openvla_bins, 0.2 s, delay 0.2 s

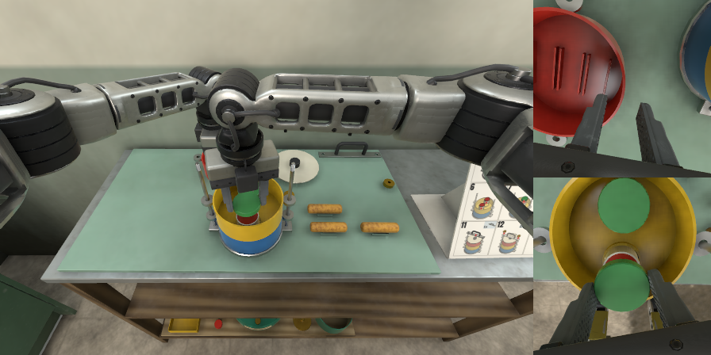R -39 46 447, 0 70 72, 97 -18 17, 53. L -119 -40 616, 0 70 72, 0 72 -70, 32. Base. Head 0 46. Camera 518, 0 -69 -72

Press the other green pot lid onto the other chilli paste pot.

128 134 134 128 128 128 100 128 136 137 128 128 128 74 128 128 128 128 128
